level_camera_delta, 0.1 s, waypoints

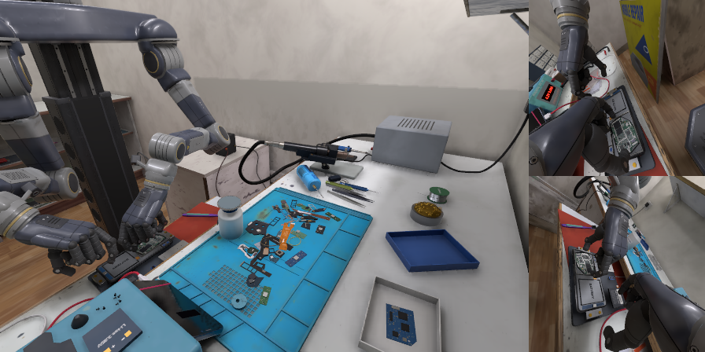R -371 387 381, 17 98 -10, 96 -14 23, 42, tips 15 7 117, 15 85 119, 7 43 74, -10 40 66, -21 39 59. L -310 418 495, 1 100 3, 48 -3 88, 40, tips 15 -9 116, 15 -85 117, 6 -43 73, -10 -40 64, -21 -38 57. Base. Camera 1149, -2 45 89, 100 4 0

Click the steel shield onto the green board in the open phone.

R500500501500500500499t500501500i500500500m500500500r500500500l500500500 L510490495499500500494t500494499i500506499m500500500r500500501l500500501 B500500499
